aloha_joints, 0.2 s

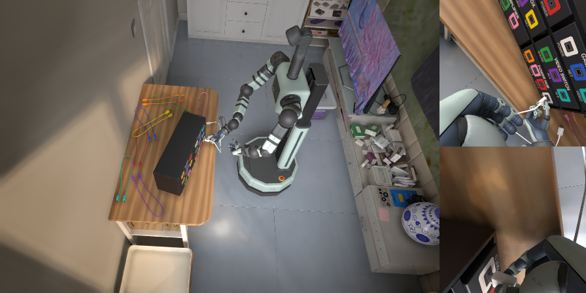R joints 41 -3 99 72 -18 51 54, 553 158 44, 93 35 8, 5 10 -99, 1, tips 12 30 104, 13 49 105, 6 38 53, -8 37 47. L joints 154 38 -41 120 -43 -22 51, 416 306 219, 27 -95 -19, -43 -29 86, 24, tips 12 -21 104, 18 -58 106, 3 -57 105, -10 -58 102. Torso joints 715. Base. Camera 634 1270 1658, -8 -54 -83, -100 7 5
[2.694, 0.656, -0.713, 2.100, -0.751, -0.383, 0.896, 0.29, 0.012, -0.021, 0.104, 0.018, -0.058, 0.106, 0.003, -0.057, 0.105, -0.010, -0.058, 0.102, 0.709, -0.049, 1.720, 1.262, -0.315, 0.896, 0.947, 0.01, 0.012, 0.030, 0.104, 0.013, 0.049, 0.105, 0.006, 0.038, 0.053, -0.008, 0.037, 0.047, 0.715, 0.000, 0.000, 0.000]

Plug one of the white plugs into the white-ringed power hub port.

[2.693, 0.656, -0.712, 2.100, -0.751, -0.382, 0.897, 0.29, 0.013, -0.021, 0.104, 0.018, -0.058, 0.106, 0.004, -0.057, 0.105, -0.010, -0.058, 0.102, 0.711, -0.048, 1.721, 1.261, -0.316, 0.898, 0.946, 0.00, 0.014, 0.041, 0.100, 0.015, 0.037, 0.100, 0.006, 0.038, 0.054, -0.008, 0.037, 0.046, 0.715, 0.000, 0.000, 0.000]
